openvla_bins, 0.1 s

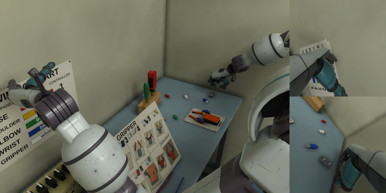R 478 -63 1657, 18 65 74, -82 -31 47, 6, tips 24 39 133, 27 77 136, 9 55 93. L -364 -66 820, -14 -59 79, 90 -41 -15, 119, tips 21 14 152, 30 -130 154, 6 -130 154. Base. Camera 868, 0 -85 -52

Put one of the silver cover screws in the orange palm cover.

128 128 128 128 128 128 14 128 128 128 128 128 128 128 128 128 128 128 128 128 128 128 255 128 128 128 128 128 128 128 128 128 128 128 128
